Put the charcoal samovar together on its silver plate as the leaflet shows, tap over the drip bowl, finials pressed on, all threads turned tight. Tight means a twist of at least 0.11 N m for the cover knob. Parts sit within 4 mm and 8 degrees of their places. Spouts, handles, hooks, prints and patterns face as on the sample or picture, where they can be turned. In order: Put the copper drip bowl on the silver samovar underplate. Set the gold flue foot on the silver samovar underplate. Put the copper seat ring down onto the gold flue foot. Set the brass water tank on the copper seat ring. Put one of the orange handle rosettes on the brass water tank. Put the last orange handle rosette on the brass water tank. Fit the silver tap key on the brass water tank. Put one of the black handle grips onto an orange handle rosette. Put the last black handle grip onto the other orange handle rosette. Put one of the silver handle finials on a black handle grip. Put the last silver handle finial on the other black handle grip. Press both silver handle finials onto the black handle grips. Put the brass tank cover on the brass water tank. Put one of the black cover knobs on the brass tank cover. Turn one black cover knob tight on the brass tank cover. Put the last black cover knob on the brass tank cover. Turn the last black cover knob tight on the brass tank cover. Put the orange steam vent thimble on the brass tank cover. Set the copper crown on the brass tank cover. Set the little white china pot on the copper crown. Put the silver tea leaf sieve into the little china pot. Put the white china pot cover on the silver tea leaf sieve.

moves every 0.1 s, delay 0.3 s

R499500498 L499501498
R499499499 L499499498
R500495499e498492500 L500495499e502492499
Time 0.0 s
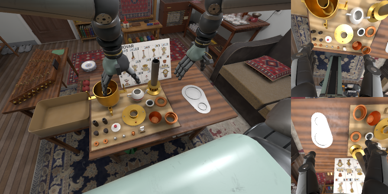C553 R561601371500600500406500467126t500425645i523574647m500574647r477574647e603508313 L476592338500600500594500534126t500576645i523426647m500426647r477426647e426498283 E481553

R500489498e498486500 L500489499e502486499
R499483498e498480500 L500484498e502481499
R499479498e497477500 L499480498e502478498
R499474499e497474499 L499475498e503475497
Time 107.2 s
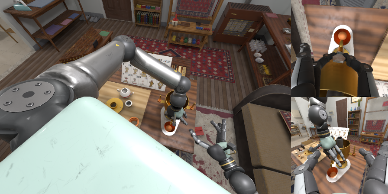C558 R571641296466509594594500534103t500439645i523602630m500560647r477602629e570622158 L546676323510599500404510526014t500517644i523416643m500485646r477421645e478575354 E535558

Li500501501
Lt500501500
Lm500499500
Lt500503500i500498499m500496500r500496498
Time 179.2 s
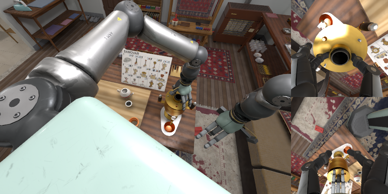C558 R582634292500600500418500443040t500470645i523603629m500528647r477602629e627533244 L552655346500600500449500586051t500537645i523423645m500468647r477423645e486549354 E535558

hold
hold
L499502499t500487498m500521494
Lt500496500m500507499
Lt500501500m500499500
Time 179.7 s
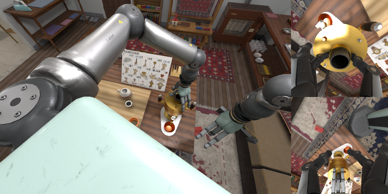C558 R582634292500600500418500443040t500470645i523603629m500528647r477602629e627533244 L552657346500600500449500586051t500537645i523423645m500468647r477423645e486551354 E535558

L498502500
Lm500499500
L498501500t500501500m500499500
L499494500t500503500m500497500
L498485499t500507500i500492496m500491500r500492496e499483500
L496474500t500508500i500486492r500486492
R498501499 L492470500t500505500i500483490r500486492
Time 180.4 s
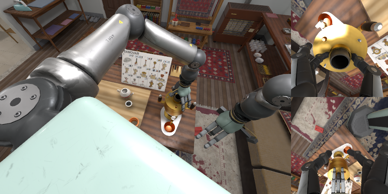C558 R582634292500600500418500443040t500470645i523603629m500528647r477602629e627533244 L552657347500600500449500586055t500539645i523423645m500466647r477423645e487551354 E535558

L482480501t500501500i500487491m500498500r500487491
L470493502i500489492r500489492
L455506503i500492494r500491494
L443515504i500494495
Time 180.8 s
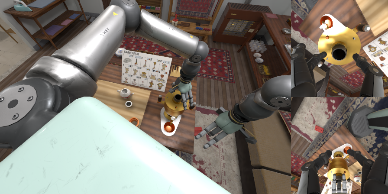C558 R582635292500600500418500443040t500470645i523603629m500528647r477602629e627534244 L550647347501600500449500586070t500546645i523408637m500458647r477409638e484546355 E535558

L437519504r500496497e447502507
L438520504e448502503
L437520504i500497497e444503500
L438519504
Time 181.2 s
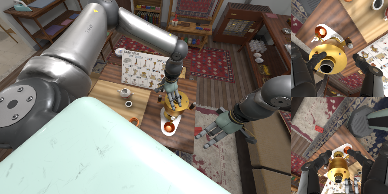C558 R582635292500600500418500443040t500470645i523603629m500528647r477602629e627534244 L529650348500600500450500586069t500545645i523399630m500458647r477399630e467546359 E535558

L438520504499500500500i500496496
L438520504e438515486
L436520505i500496496
L437519504i500496496
